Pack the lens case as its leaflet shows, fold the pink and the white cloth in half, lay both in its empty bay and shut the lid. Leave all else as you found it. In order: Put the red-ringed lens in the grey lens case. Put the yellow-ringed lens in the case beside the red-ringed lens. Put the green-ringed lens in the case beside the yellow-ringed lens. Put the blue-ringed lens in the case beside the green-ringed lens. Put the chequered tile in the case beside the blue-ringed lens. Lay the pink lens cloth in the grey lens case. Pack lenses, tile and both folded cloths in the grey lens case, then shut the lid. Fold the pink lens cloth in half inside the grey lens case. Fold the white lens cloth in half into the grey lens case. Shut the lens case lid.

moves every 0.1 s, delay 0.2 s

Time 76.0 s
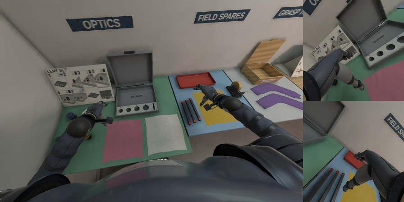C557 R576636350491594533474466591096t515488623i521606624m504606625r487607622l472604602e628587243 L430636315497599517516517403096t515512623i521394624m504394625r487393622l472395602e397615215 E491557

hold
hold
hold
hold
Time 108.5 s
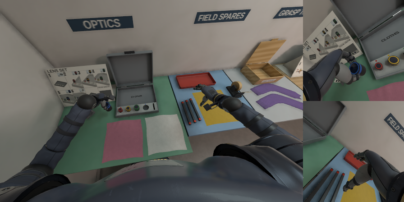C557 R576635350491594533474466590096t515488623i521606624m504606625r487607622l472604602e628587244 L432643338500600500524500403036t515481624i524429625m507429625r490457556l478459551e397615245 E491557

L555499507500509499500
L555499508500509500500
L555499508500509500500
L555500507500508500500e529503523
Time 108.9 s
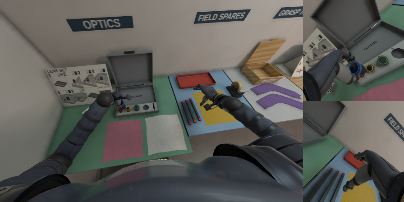C557 R576635350491594533474466590096t515488623i521606624m504606625r487607622l472604602e628587244 L452643341500600500512499401036t515481624i524429625m507429625r490457556l478459551e410619254 E491557

L555500507501508500500
L553501507501508499500
L547506506500507499500
L538512505500505500500
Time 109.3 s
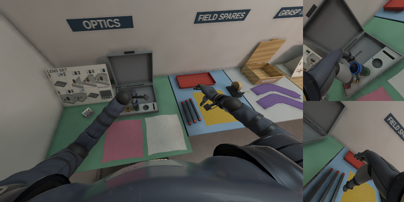C557 R576636350491594533474466590096t515488623i521606624m504606625r487607622l472604602e628587244 L476644344500600500500500400036t515481624i524429625m507429625r490457556l478459551e423620264 E491557

L525517503500503500500
L513519502
L504515500
L501509500
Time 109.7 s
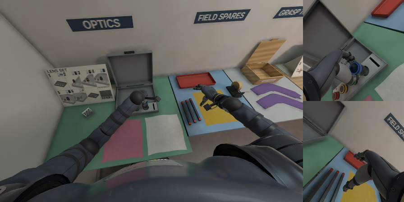C557 R576636350491594533474466590096t515488623i521606624m504606625r487607622l472604602e627587244 L487652346500600499495499400036t515481624i524429625m507429625r490457556l478459551e430621266 E491557

hold
hold
L500499499
hold
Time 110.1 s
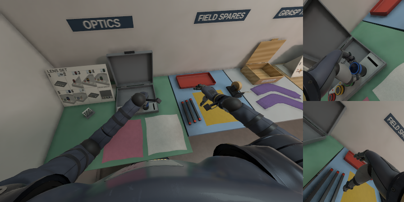C557 R576636350491594533474466590096t515488623i521606624m504606625r487607622l472604602e628587244 L488653347500600500495500400036t515481624i524429625m507429625r490457556l478459551e431621265 E491557

hold
hold
L500500500
L499502500500500501500
L499504500
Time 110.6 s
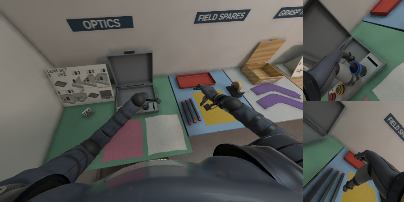C557 R576636350491594533474466590096t515488623i521606624m504606625r487607622l472604602e628587244 L488653346500600500495500400036t515481624i524429625m507429625r490457556l478459551e431621265 E491557

L500505500499500501500
L500507500499500501500
L500509500
L500511500
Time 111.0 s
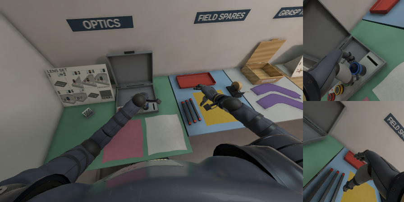C557 R576635350491594533474466590096t515488623i521606624m504606625r487607622l472604602e628587244 L487656346498600499495499400036t515481624i524429625m507429625r490457556l478459551e431621265 E491557

L500511500
L499509500
L500506500
L500503500
